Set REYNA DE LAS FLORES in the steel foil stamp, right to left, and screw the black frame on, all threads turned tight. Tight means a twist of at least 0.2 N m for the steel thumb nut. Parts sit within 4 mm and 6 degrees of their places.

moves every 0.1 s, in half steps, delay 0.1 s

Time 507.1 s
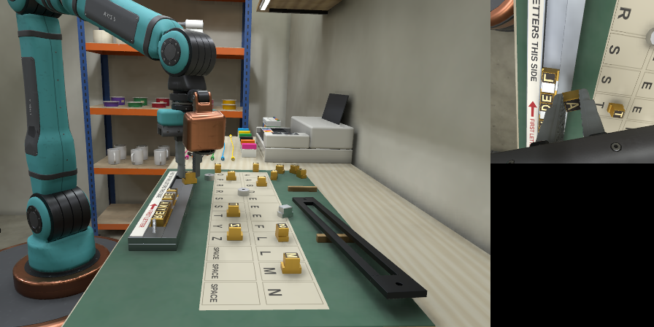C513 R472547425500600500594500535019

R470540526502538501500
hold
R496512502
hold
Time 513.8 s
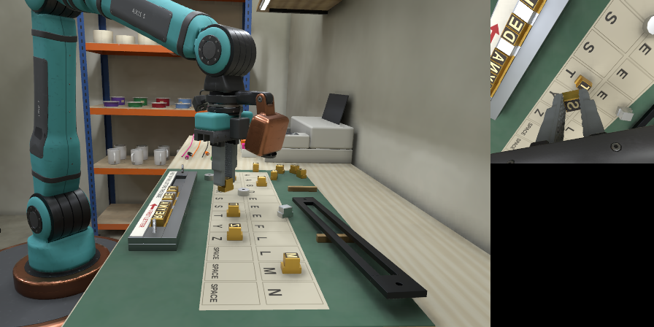C513 R490547413500600500567500574019

R380502609502600501500
R388512600502588501500
R409526578502570501500
R440538547500548500500
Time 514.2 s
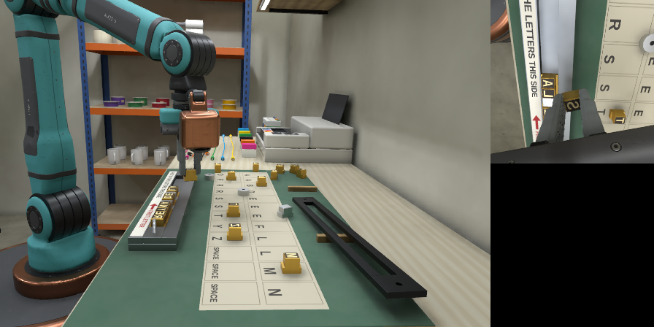C513 R470548432500600500598500522019

R470538521500526500500
R490526505
hold
R497502501500502500500
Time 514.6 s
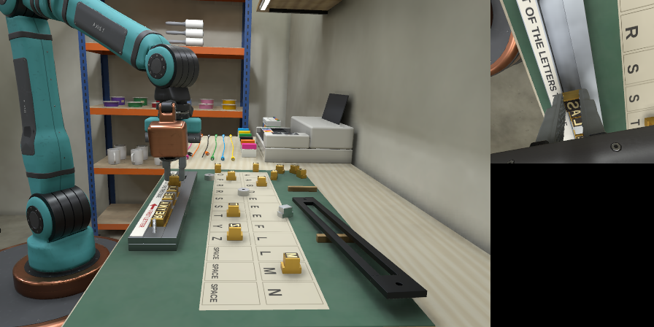C513 R464554436500600500600500506019

hold
hold
hold
R501502498
R500508496
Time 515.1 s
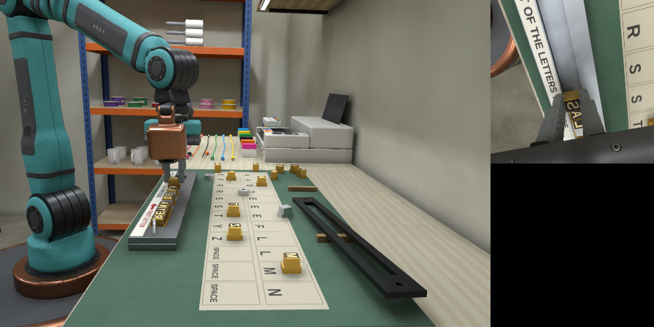C513 R464554436500600500600500505019

R501516494
R499520494
R499516494
R499510494
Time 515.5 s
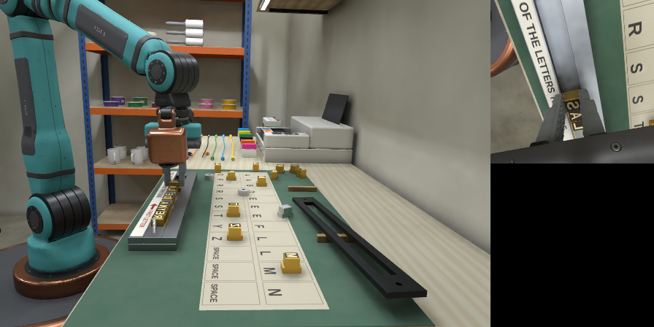C513 R464556436500600500600500505019

hold
hold
hold
hold
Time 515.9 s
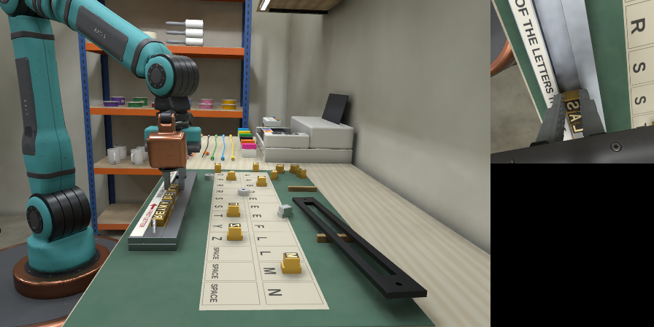C513 R464557435500600500600500505019

R498498499500500500513
hold
hold
hold
R503484499500498500500
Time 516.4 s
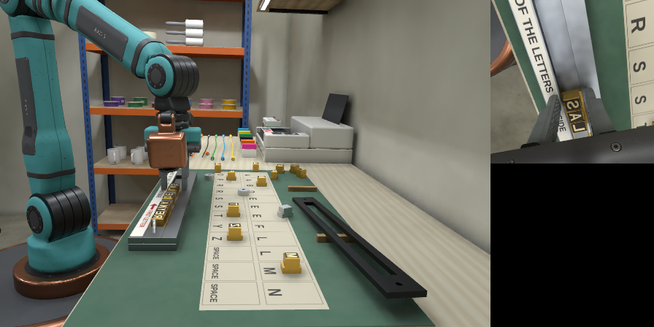C513 R464557435500600500600500505032

R509460496500496500500
R539446487500490500500
R580452470500480500500
R620468455500470500500
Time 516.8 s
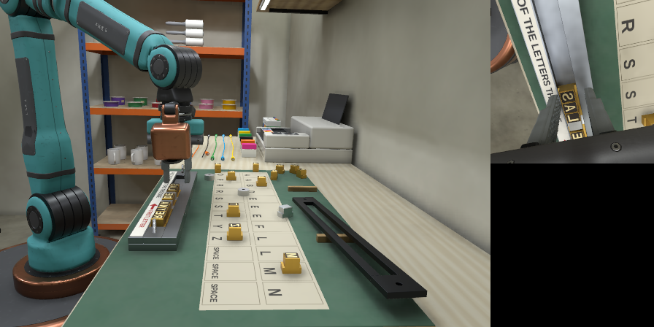C513 R469551433500600500600500510032

R645486444500460500500
R655494441500456500500
R656496439498454499500
R653498440498456499500
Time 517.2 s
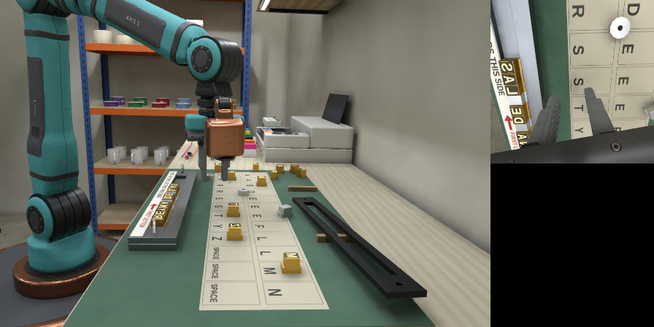C513 R489549425499600500596501528032

R649502442499460497500
R629508451501468498500
R598516464501478498500
R561516477
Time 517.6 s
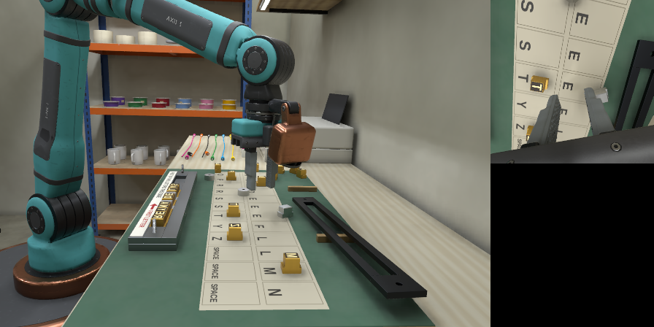C513 R514551415499600500587500549032

hold
R512504496
hold
hold
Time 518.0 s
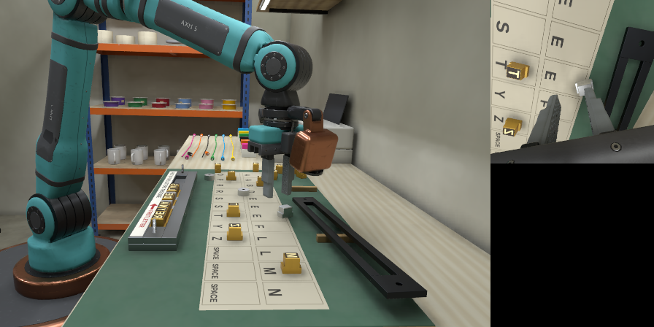C513 R518552413500600500586500551032

hold
hold
R513496510
R525496520
R525498520
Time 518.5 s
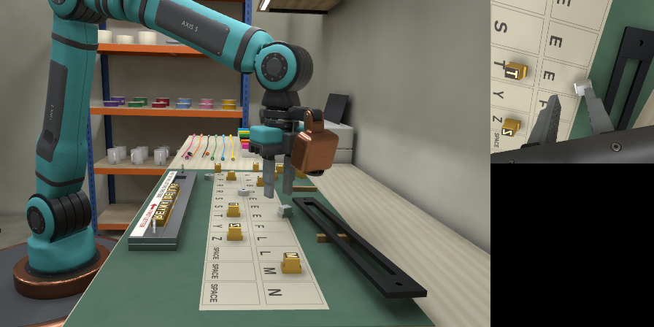C513 R519552414500600500586500551032

R517498515
hold
hold
hold
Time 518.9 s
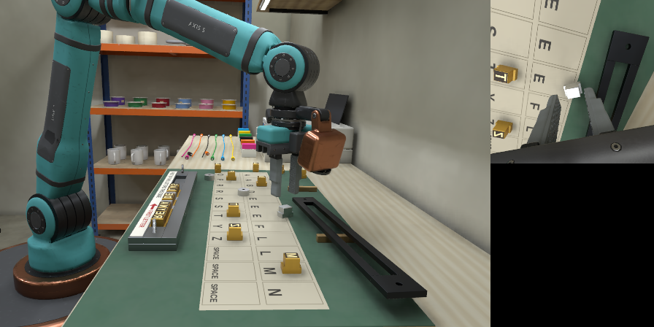C513 R521552416500600500586500551032

R500514500500502500500
R500532500500504500500
R500544500500506500500
R500542500
R497528501
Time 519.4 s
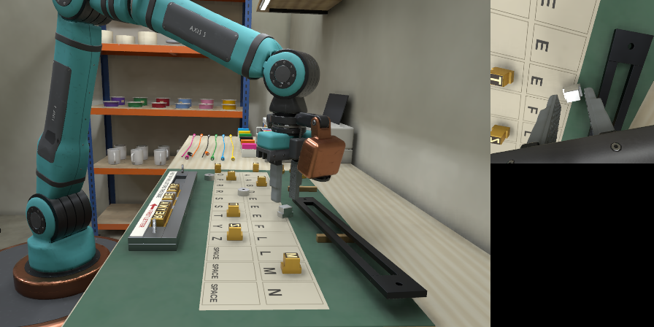C513 R522556415500600500587500549032

hold
hold
hold
R499498502
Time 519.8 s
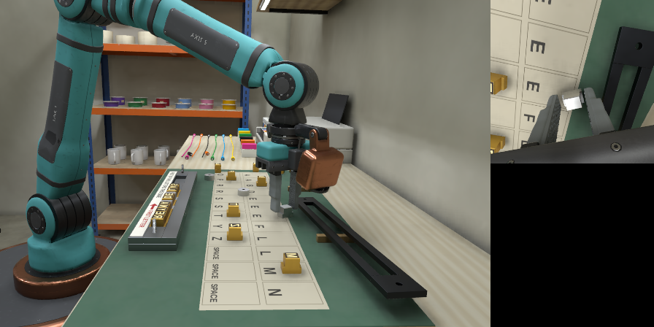C513 R521560415500600500588500548032

hold
R499498502498500499468
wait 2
R499498502500500500500
R499492502
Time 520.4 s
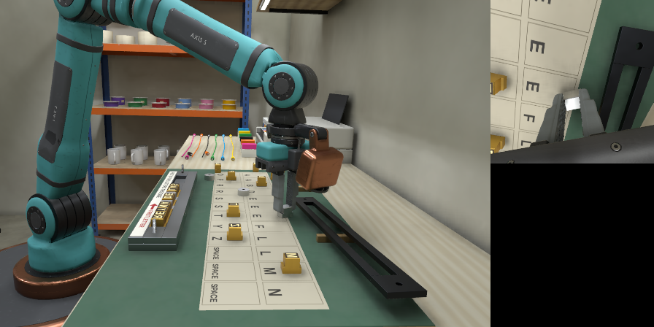C513 R522560415500600500588500548019

R499468502
R492438505500502500500
R461420518500510500500
R421418536500518500500
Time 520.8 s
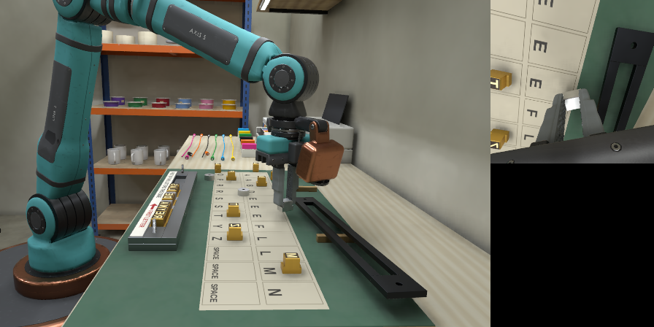C513 R520554416500600500588500547019

R383442552500526500500
R359464563500530500500
R349486569500534500500
R344494570499536502500
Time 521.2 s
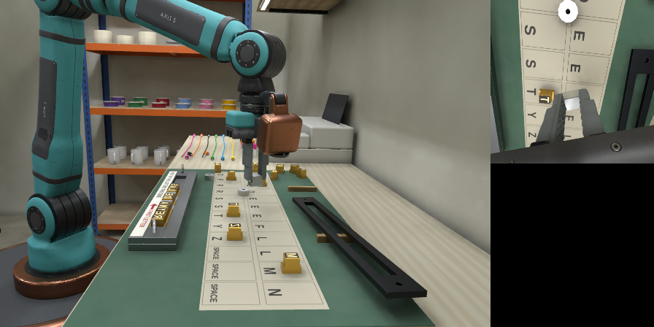C513 R501547424501600500594499533019

R341498571499536502500
R341500571501536503500
R347508568502532501500
R361518560502528501500
